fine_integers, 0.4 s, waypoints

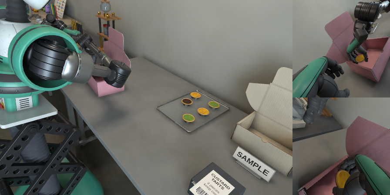R 464 150 80, -1 0 -100, 98 18 -1, 38, tips 15 18 124, 21 69 125, 4 73 125, -13 72 121, -28 68 109. L 430 304 170, 12 -28 -95, -67 68 -29, 40, tips 14 -19 124, 21 -74 125, 4 -74 125, -13 -75 121, -28 -76 109. Base. Camera -153 -807 594, 62 56 -54, 70 -72 5
46391,14954,7969,-20028,-24101,48,3802,1509,1792,12436,2127,6880,12477,380,7308,12507,-1269,7167,12148,-2771,6794,10948,43021,30422,17005,-11541,28740,-4875,3979,1446,-1946,12435,2069,-7410,12549,414,-7440,12520,-1259,-7476,12108,-2762,-7648,10906,0,0,0

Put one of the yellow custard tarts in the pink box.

46826,14617,2488,-20053,-24073,-61,2405,1494,2211,12339,2119,6705,12442,395,7054,12431,-1267,7128,12189,-2777,6817,10946,43030,30390,17026,-11297,28812,-4870,3983,1462,-1954,12437,2064,-7438,12489,419,-7487,12436,-1256,-7481,12105,-2763,-7663,10906,35,-44,3
